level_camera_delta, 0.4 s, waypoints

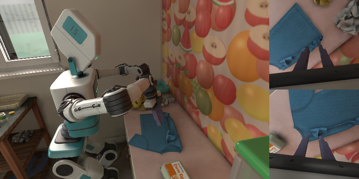R 108 556 733, 28 96 -4, 48 -10 87, 35. L 120 562 977, 34 94 -4, 47 -13 87, 34. Base. Camera 701, -3 43 90, 100 8 0

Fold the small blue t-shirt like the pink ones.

R520505498508534503501 L518504496510533504504 B500500500
